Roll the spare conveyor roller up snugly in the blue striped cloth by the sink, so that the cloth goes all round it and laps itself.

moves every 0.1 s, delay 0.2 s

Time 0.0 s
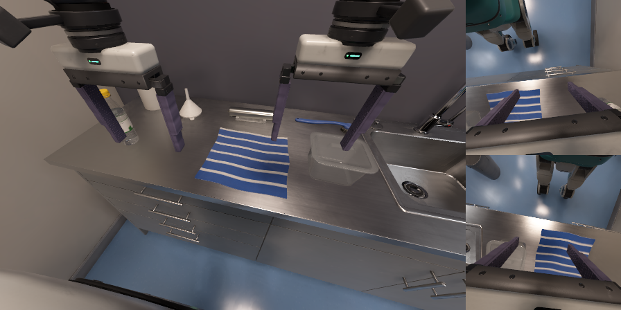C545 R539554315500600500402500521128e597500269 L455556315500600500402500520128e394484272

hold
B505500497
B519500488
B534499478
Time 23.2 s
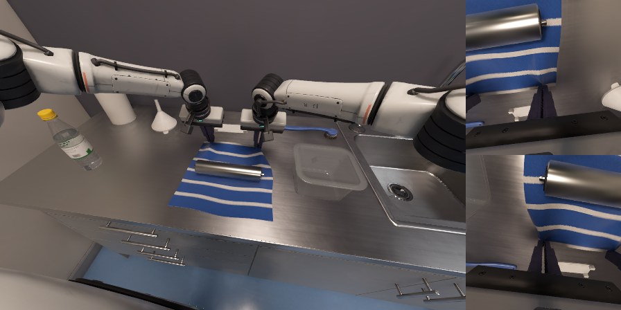C545 R524603368505593537401500514007e571527289 L478603376506593537401500515002e416518309

hold
R499486490 L498485490499500500500
R498471480499501500500 L496471480498500501500e489481490
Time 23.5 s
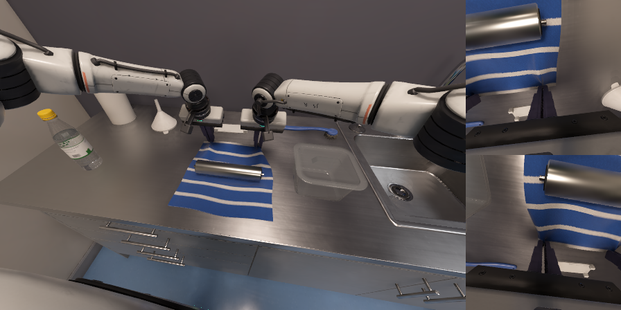C545 R524603368505593537401500515007e571527289 L478603376506593537401500515002e416518309

R497467473498500500500 L495466473498500501500e487478488
R496472470497500500500 L495471469498500501500e485482487
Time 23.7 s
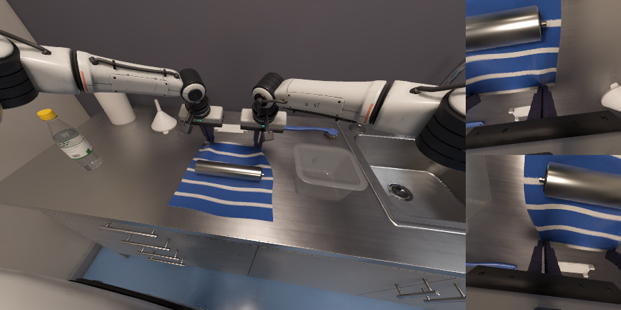C545 R523601366505593537401500515007e572525288 L477601374506593537401501515002e414516308

R495478467 L494478467497500501500e484485486
R495482464498500499500 L493483463497500501500e484487486
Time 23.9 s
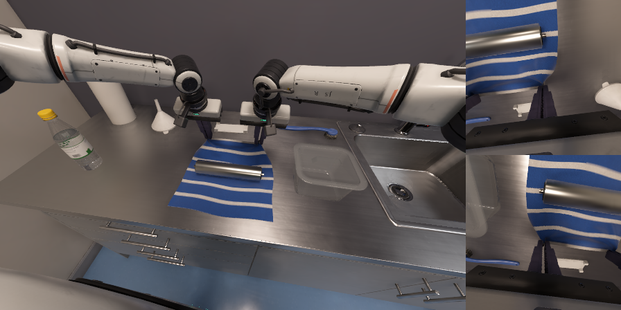C545 R523593361505593536401499515007e575520287 L477593369506593536401500515002e411512306

R495488461497500500500 L493488460497500501500
R494495459497500500500 L493495459497500501500
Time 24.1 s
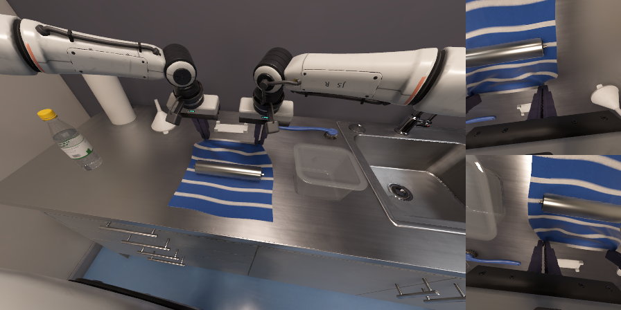C545 R521588354505594535401499515007e578516285 L475588361505594534401500515002e408508302

R495503459497500500500 L493502459497500501500
R495508462496500500500 L493508461497500501500
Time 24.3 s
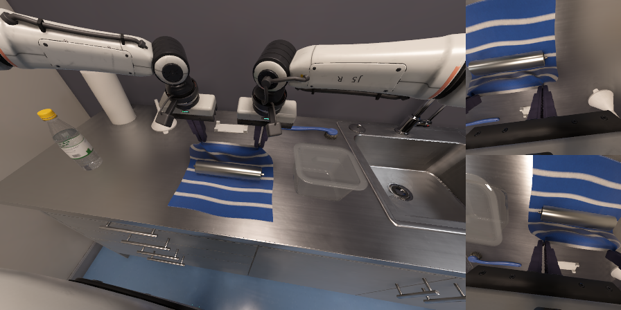C545 R520585346504594533401499515007e580513283 L474585353505594533401500515002e404506299

R496514468496500500500e503498498 L494514467497500501500e492500495
R497518474497501500500 L495519474497500501500
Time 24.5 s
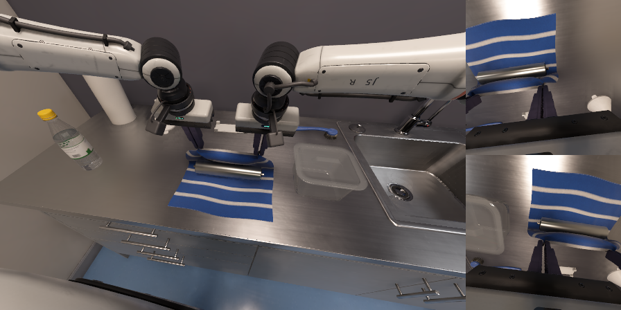C545 R519585337504595532401499515007e583511282 L473585344505595531401500515002e401506297

R498523481497501500500 L497523480496500501500
R499524486496500500530 L497524486497500501534
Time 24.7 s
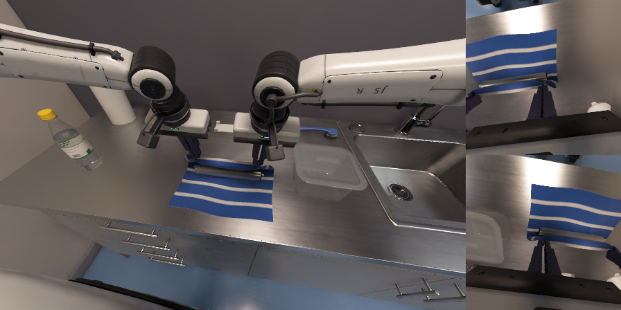C545 R518587331504595530401499514007e584511281 L472587338505595530401500515002e398506296

R499516492 L498516493498500500500
R500506497 L499506497
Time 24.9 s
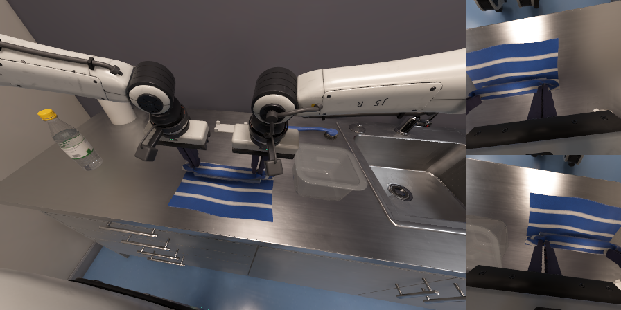C545 R517591326504596528401499515007e584512282 L471591333504596528401500515002e398507296

hold
hold
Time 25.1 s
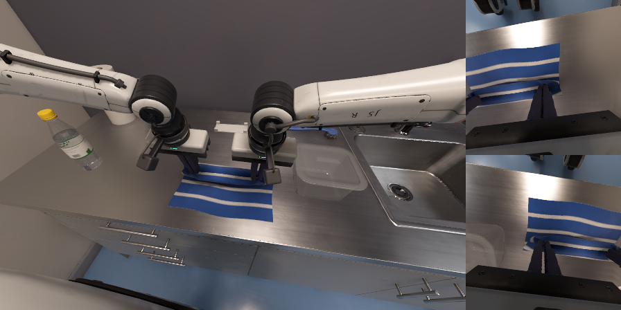C545 R517596323503597526401499515007e584514282 L471596330504596526401500515002e398509296

hold
hold
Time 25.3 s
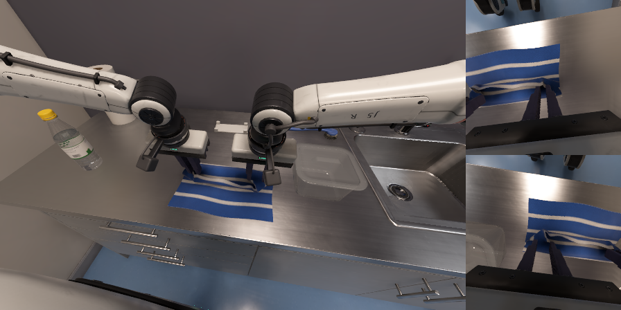C545 R517596323504597526401500515037e584514282 L470596330504597526401500515025e398509297

hold
hold
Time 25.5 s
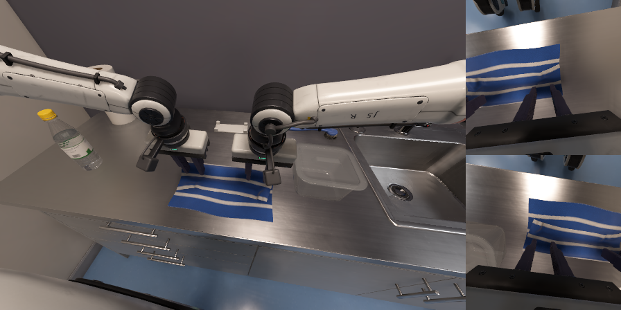C545 R517596323504597526401500515037e584514282 L470596330504597525401500515036e398509297

hold
R506485499 L502484507501500500500
R513471497 L505470514503500500513
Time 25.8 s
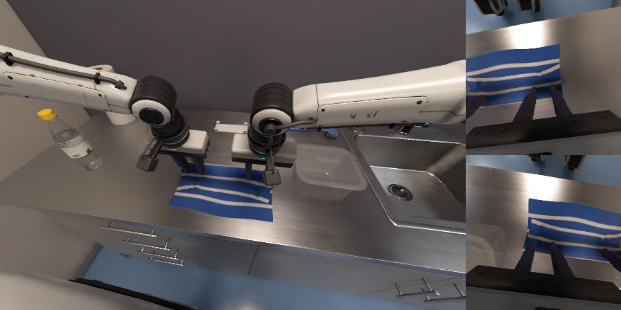C545 R517596323504597525401500515037e584514282 L471596330504597525401500515036e398509297

R519466492 L512478517509500499500e508488499
R524469487 L517496518514500498524e513492504
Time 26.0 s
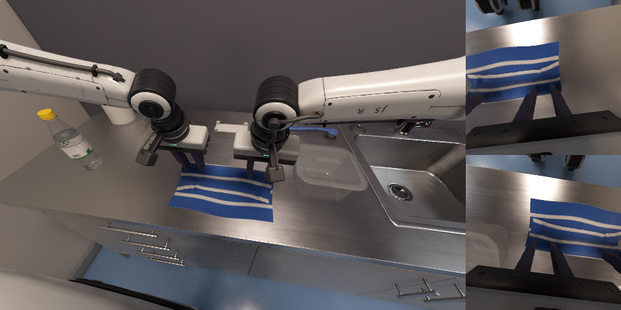C545 R519592323504597526401500515037e585513281 L471592332504596527401500515036e398508296

R528471484 L519505518517500498500
R530473482 L519506518517500497535
